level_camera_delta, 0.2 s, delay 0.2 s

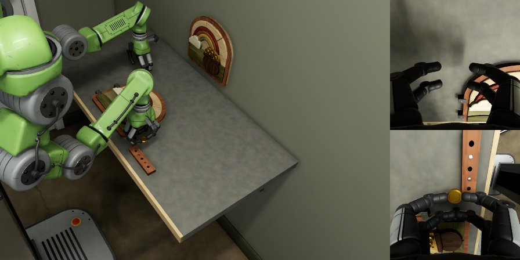R -95 932 837, 0 100 -1, -80 0 -60, 20, tips 18 -18 131, 18 18 130, -18 6 129, -18 -6 129. L -145 930 1249, 0 100 0, 57 0 -82, 45, tips 18 30 131, 18 -30 130, -18 -31 130, -18 31 130. Base. Camera 984, 8 72 69, 99 -10 0

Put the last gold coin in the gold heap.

R469500611501500500485t500507497i500491496m500494497r500507496 L500500501500500500500t500500500i500500500m500500500r500500500 B500500500
